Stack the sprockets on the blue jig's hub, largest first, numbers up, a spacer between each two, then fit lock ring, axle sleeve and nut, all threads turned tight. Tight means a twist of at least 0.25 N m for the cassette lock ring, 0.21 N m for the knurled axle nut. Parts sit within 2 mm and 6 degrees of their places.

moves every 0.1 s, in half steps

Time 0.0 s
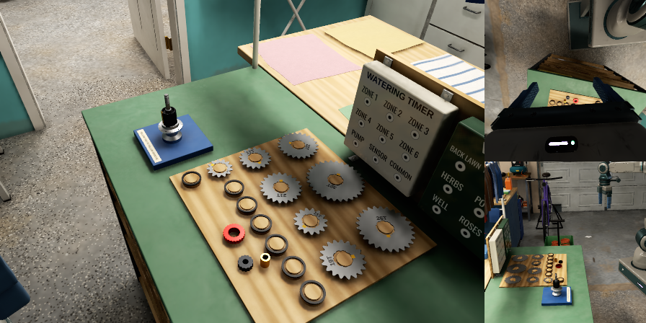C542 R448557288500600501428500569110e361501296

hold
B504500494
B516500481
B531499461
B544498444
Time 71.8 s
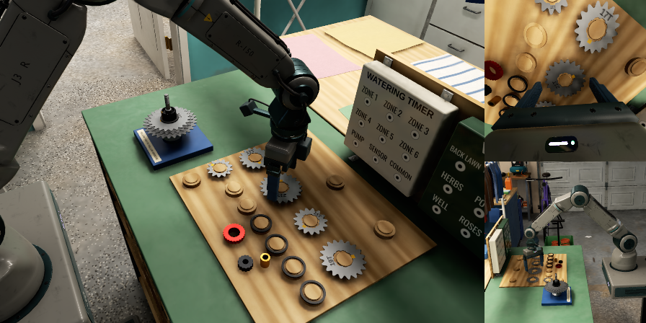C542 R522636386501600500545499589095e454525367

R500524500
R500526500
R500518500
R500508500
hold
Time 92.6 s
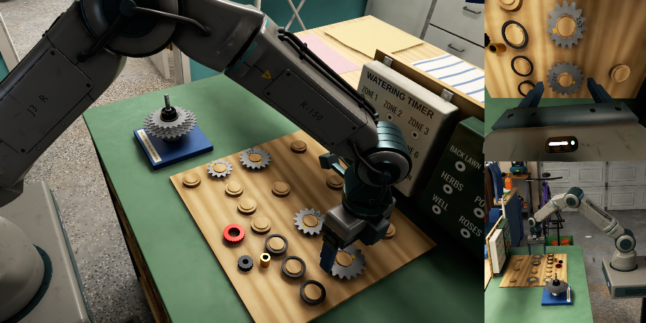C542 R546636342501600500583499556087e471532350

R499522503
R499526503
R501518502
hold
R500504500
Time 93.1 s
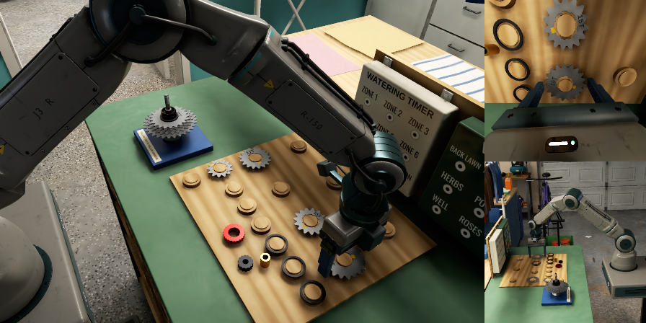C542 R546641342501600500583499556087e472534350

hold
R498500501500498500481
hold
hold
R500500500
hold
R500500500500500500490
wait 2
R500486500500498500500
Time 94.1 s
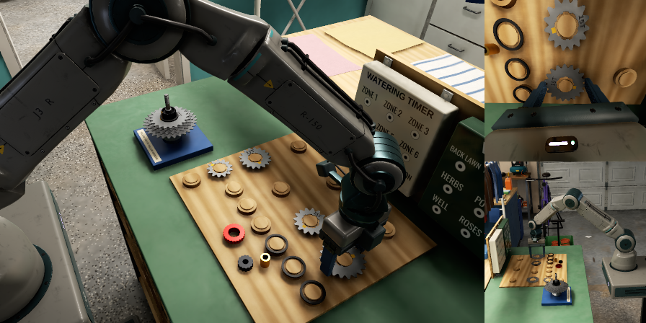C542 R546641342501600500582499557076e472534350

R500470500500492500500
R500440500499478498500
R500416500499460498500
R497388503499442498500
R491374510497428499500
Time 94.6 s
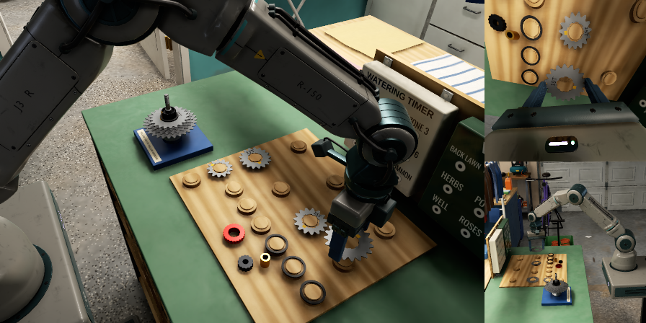C542 R546628342502600500569499572076e466527347

R473378529497420499500
R454398546497416499500
R434432565496416500500
R424460576496416500500
R418484583496416500500
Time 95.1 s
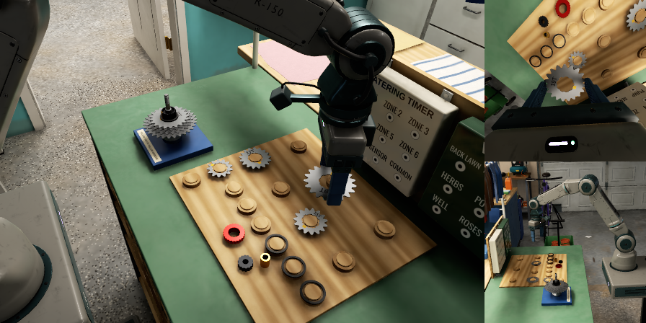C542 R533602355504600498498502600076e450514344

R417496581496416500500
R418500578496416500500
R418502578496418500500
R420502578494418501500
R420502578494416501500
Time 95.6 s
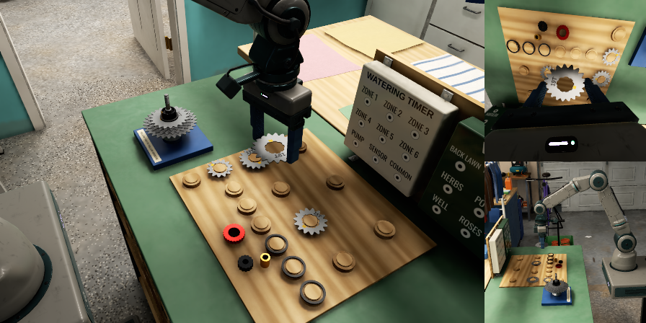C542 R513602375506600497432506573076e436507344

R421500579494416501500
R418500578494416501500
R416502579492418501500
R415502582492418501500
R414502584492418501500
